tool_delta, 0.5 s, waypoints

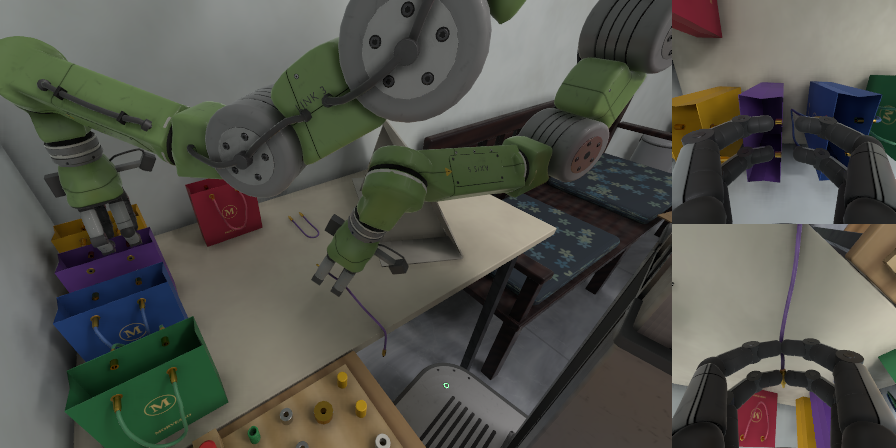R -15 432 421, -36 91 20, -42 3 -91, 0, tips 18 -8 131, 18 4 132, -18 8 130, -18 -10 131. L -363 336 420, 0 100 0, 53 0 -85, 20, tips 19 18 130, 18 -18 131, -18 -18 131, -18 18 131. Base. Camera 509, -1 59 81, 100 2 0

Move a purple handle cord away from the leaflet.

R466477585512505534500t500520484i500472474m500473478r500529477 L500500500500500500499t500500500i500501500m500500500r500500500 B500500500
